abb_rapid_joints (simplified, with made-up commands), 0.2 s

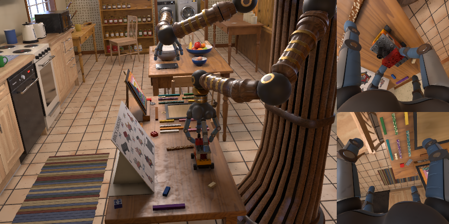R joints 29 66 79 95 -66 -102 -130, 259 -852 1074, 0 0 -100, 98 18 0, 195, tips 0 -110 179, 109 0 179, 0 109 179, -109 0 179. L joints 32 61 -110 112 53 -92 67, 498 41 889, 5 14 -99, -93 36 0, 57, tips 0 38 178, 124 0 174, 0 -39 177, -116 0 177. Torso joints 483. Base. Camera 1150 1199 1598, -36 -85 -39, -91 41 -4
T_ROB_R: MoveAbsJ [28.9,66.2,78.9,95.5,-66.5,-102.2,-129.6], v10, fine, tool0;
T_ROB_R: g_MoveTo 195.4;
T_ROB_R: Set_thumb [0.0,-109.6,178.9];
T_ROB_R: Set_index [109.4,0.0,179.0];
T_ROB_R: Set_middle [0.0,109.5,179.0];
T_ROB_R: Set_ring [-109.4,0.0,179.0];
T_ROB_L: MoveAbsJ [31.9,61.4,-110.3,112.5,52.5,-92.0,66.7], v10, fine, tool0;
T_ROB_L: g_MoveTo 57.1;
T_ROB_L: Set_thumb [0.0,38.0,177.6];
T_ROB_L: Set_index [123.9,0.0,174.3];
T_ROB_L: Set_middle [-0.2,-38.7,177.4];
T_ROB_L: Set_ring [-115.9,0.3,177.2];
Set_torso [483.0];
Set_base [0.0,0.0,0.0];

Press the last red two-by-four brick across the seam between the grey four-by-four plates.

T_ROB_R: Set_middle [0.0,109.4,179.0];
T_ROB_L: MoveAbsJ [31.8,61.3,-110.6,112.2,52.3,-91.4,66.8], v30, fine, tool0;
T_ROB_L: g_MoveTo 42.4;
T_ROB_L: Set_thumb [0.0,17.8,168.6];
T_ROB_L: Set_index [129.6,0.0,170.7];
T_ROB_L: Set_middle [-0.2,-9.7,163.4];
T_ROB_L: Set_ring [-115.6,0.3,177.3];
Set_base [-0.1,-0.1,0.0];
